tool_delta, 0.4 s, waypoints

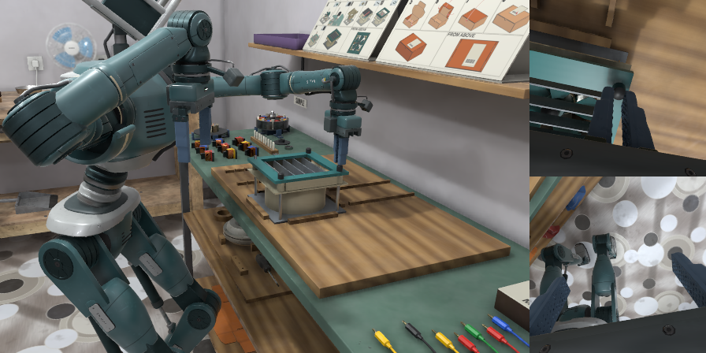R -128 233 844, 0 100 0, -19 0 -98, 110. L 199 357 1176, 0 100 1, 36 1 -93, 11. Base. Camera 1333, 0 33 95, 100 -1 0

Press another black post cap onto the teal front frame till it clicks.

R500500500 L500500500500500500489 B500500500
